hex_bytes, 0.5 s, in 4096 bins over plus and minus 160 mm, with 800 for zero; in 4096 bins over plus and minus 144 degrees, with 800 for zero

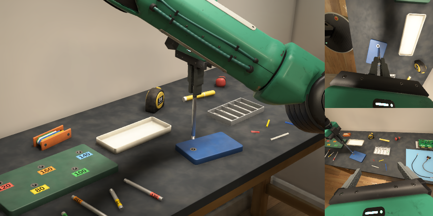R 508 375 1347, -67 65 36, 46 -2 89, 110. L 98 511 1251, 2 100 2, -59 -1 80, 8. Camera 698, 1 41 91, 100 -3 0

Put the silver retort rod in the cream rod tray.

80080080080080080000094F9AD6D679D784A0DFFF
